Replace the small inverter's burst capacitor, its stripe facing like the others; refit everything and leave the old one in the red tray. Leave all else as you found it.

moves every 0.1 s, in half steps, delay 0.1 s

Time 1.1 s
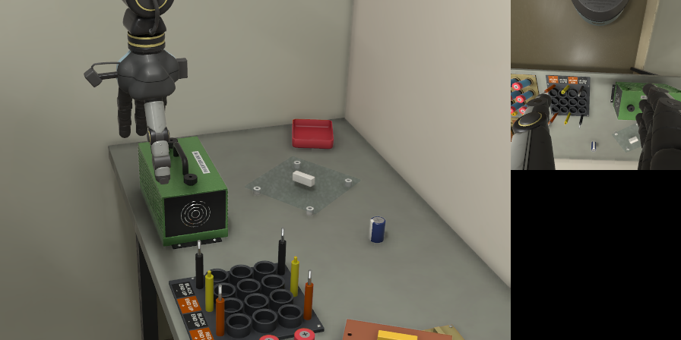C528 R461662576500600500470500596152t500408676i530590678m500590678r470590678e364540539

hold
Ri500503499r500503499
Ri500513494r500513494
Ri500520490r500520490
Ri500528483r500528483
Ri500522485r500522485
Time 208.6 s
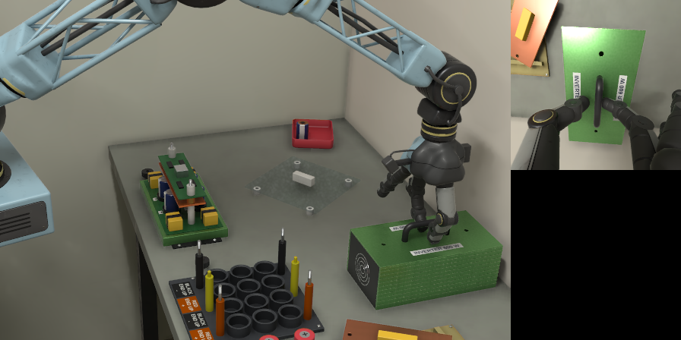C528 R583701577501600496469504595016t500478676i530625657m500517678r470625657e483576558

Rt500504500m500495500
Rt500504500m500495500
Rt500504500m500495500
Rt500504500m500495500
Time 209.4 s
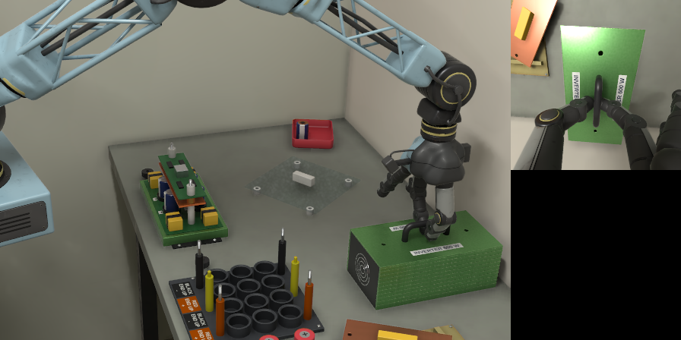C528 R583701577501600496469504595000t500486676i530625657m500509679r470625657e483576558

R500490500t500504500
R500472500t500503498i500498502m500492497r500498501
R500444500t500508495i500493506m500482492r500493506
R500412500t500514492i500493506m500471485r500493506
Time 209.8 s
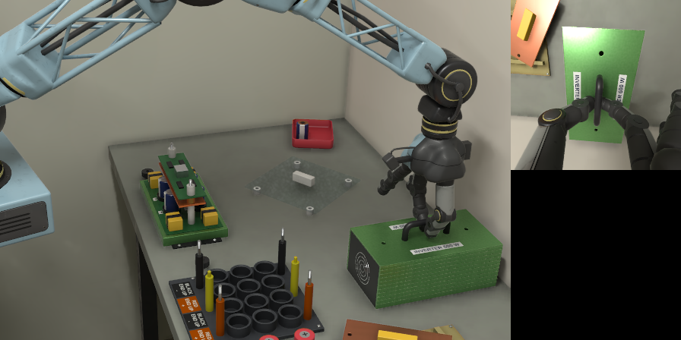C528 R584697577501600496469504595000t500488675i530623659m500511678r470622659e481574558

R494388503500502500500t500515493i500492506r500492506
R487378506500506500500t500515493i500492506m500475487r500492506
R464390517500514500500i500492506m500481490r500492506e452442503
R436412532500524502500t500512495i500492505r500492505e441434511
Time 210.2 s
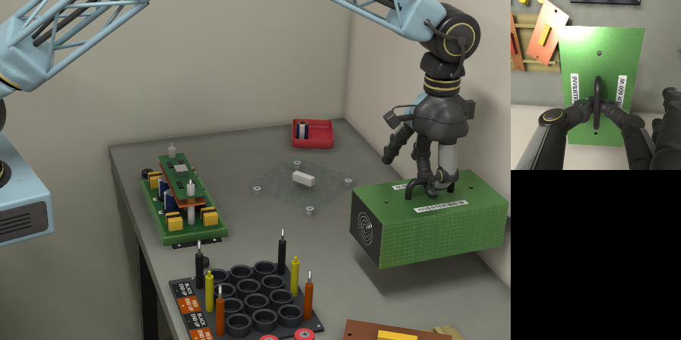C528 R581675578502600496473504596000t500494673i530613666m500503675r470613666e473564559

R411438543500534502500i500492505r500492505
R398456551500538500500i500492505m500482490r500492505
R393468554500540500500i500492505m500481490r500492505
R393474554500542502500i500492505r500492504
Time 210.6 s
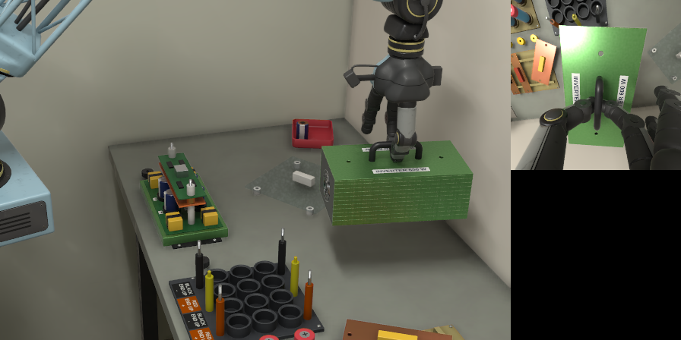C528 R562666588501600496498504600000t500494673i530603672m500504676r470603672e458549564

R394476552500542502500
R393476554500542502500i500497501m500480489r500495502
R393476554500542502500
R393476554500542502500
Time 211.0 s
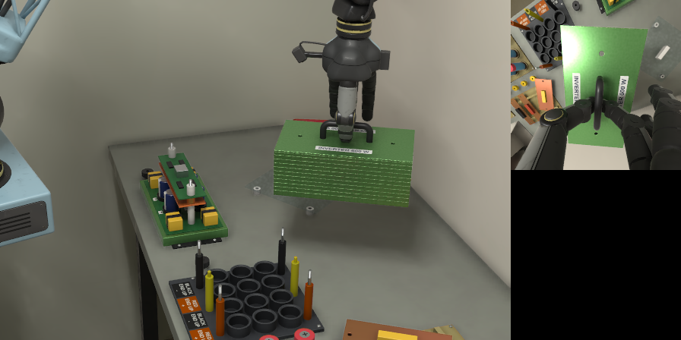C528 R541662599500600496527504596000t500494673i530597675m500504676r470596675e442539571

R395476554502540502500i500497501r500498501
R393474554502540502500
R392474552500542502500
R395476554500542502500
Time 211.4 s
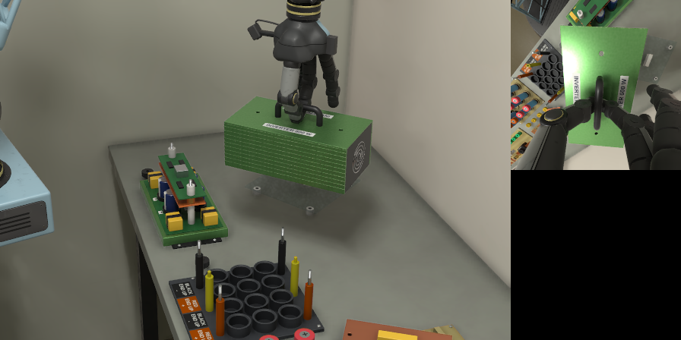C528 R520657610499600497553503585000t500494673i530595676m500504676r470595676e426531575

R395478554500540502500
R395476554500540502500
R395476554500540502500m500479489
R395478554500542502500t500512494
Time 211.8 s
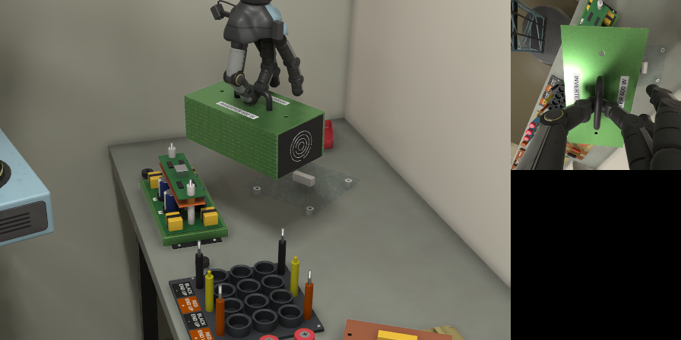C528 R499654621498600497575504566000t500494674i530595676m500504676r470595676e410526577

R395482554500542502500
R395488554502542502500
R398502551502538500500
R406522546500536500500
